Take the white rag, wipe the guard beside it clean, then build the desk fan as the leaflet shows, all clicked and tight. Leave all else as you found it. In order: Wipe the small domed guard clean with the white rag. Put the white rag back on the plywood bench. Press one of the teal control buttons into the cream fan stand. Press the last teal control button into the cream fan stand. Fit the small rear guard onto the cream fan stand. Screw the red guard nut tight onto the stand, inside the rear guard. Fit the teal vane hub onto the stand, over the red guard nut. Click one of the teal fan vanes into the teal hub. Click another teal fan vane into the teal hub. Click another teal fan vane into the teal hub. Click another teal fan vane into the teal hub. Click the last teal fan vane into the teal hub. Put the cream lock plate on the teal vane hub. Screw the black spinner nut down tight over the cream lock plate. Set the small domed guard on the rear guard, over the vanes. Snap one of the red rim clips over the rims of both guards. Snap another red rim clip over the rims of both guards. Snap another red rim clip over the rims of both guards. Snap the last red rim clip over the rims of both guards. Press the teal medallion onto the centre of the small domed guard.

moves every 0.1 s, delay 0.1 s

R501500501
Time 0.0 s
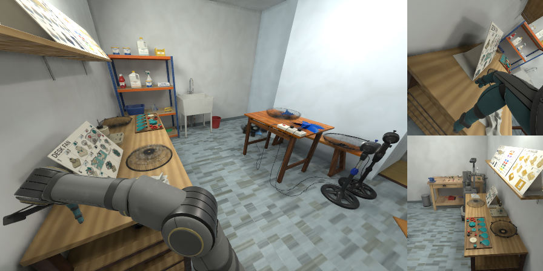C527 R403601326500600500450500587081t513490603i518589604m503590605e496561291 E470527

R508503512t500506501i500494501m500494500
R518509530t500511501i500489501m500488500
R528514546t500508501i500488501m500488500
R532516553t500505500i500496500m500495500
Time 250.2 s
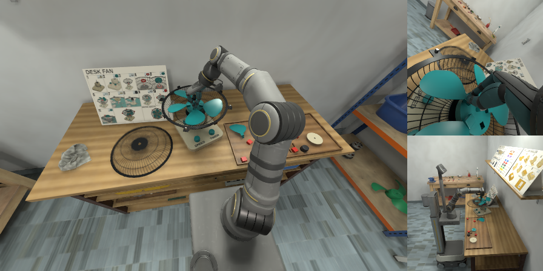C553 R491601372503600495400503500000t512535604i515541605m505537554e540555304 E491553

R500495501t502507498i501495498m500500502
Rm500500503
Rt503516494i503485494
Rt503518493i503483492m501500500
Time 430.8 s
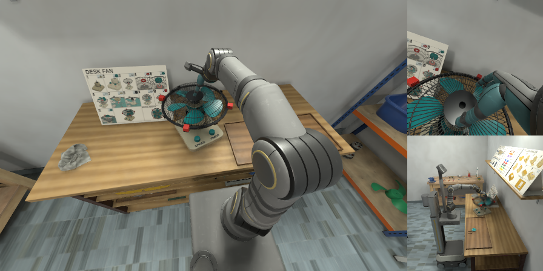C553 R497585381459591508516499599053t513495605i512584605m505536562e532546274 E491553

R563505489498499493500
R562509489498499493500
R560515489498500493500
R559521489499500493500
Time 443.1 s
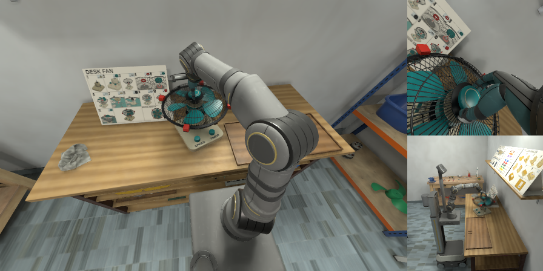C553 R491591381502600500498500600049t514508605i519570606m505570605e533548287 E491553

R501499501t500499500i500501500m500501500
R501498501t500499500i500501500m500501500
R501494501t500499500i500502500m500502500
R501490499t500498500i500503500m500503500
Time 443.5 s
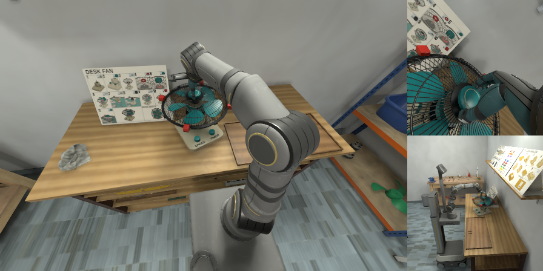C553 R491590381500600500498500600053t514506605i519571606m505571605e533548286 E491553

R500489491t500496500i500505500m500506500
R500490482m500505500
R501494476t499497500
R502498476t499499500
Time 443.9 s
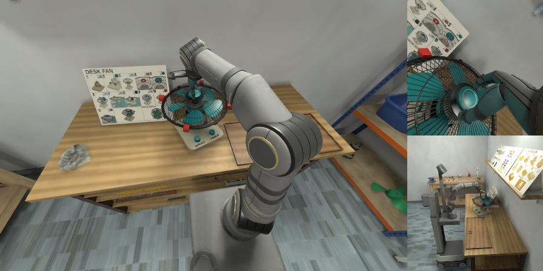C553 R491587377500600501498499600061t514503605i519576606m505576605e532547281 E491553

R501502484
R501505493
R501506499i501501500
R501507501
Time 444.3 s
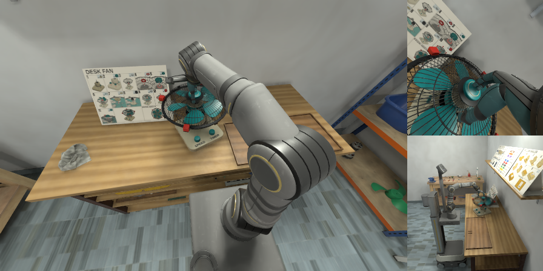C553 R491588371500600501498499600062t513502605i519576606m505577605e531546276 E491553

R501507501
R500509501
R500510501
R501511501
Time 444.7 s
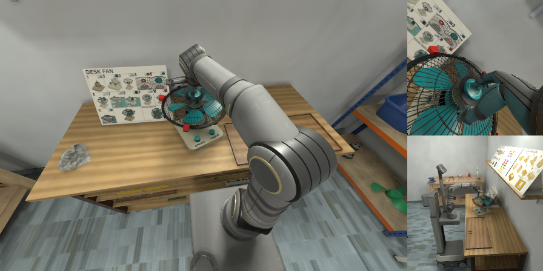C553 R491588372500600502498498600063t513502605i520577606m506577604e531546276 E491553

R501511501
R501511502i500499500
R501511502m500499502
hold
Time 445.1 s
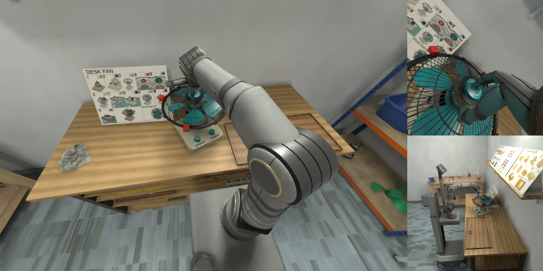C553 R491589372500600504497496600063t513502605i520577605m506577604e531546275 E491553

hold
R501502501t500497500i500503500m500503502
R503493501i500504500m500504503
R514479498496497500500t500492500i500510500m499511502
R528467495498493500500i500507500m499511501
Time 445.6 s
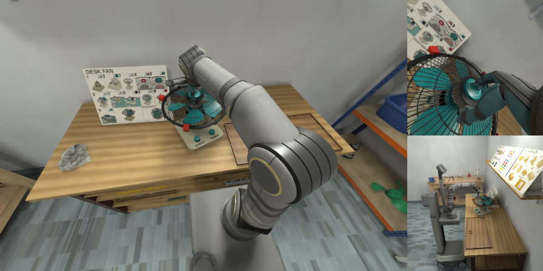C553 R491587371500600502497498600068t513499605i520580605m506579607e531546275 E491553

R544468491499490500500m500505499
R553478489499487500500e495500475
R559487488499486500500t500499500m500498499
R561490487500486500500m500499499
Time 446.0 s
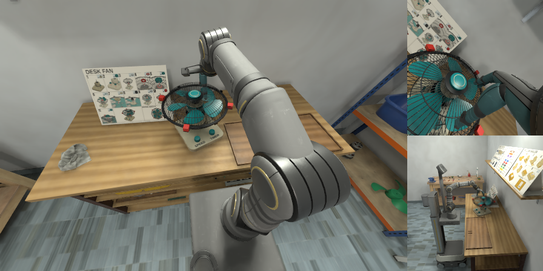C553 R507577368500600501484499599079t513494605i520584606m505586606e530546266 E491553

R561491487500486500500
R561491487499486500500
R561492488499485499500
R559492489499486499500
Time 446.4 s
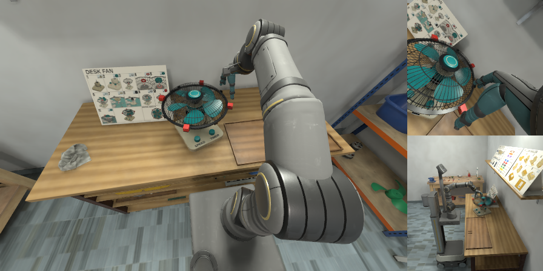C553 R529574363499600501467499594079t513493604i520584606m505585605e531546264 E491553

R547494491500489499500
R532496494500493499500
R517498497500496500500
R508499499
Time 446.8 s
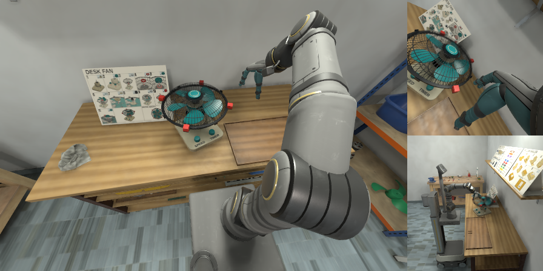C553 R544572359500600501455499589079t513493604i520584606m505585605e534546266 E491553

R503500500499499500500
R501500501
hold
hold
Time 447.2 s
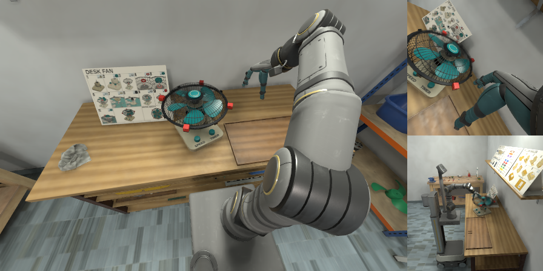C553 R546572359500600500454500589079t513493604i520584606m505585605e534546267 E491553

hold
hold
hold
hold
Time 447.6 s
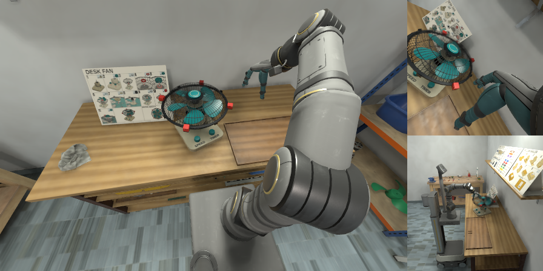C553 R546572359500600500454500589079t513493604i520584606m505585605e534546267 E491553

hold
hold
hold
hold
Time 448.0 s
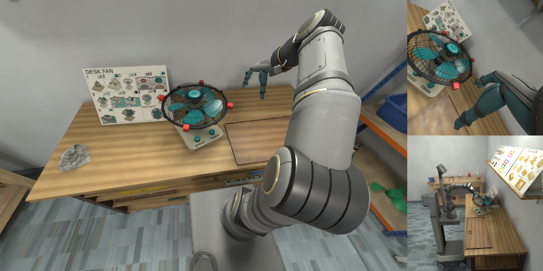C553 R546572359500600500454500589079t513493604i520584606m505585605e534546267 E491553

done
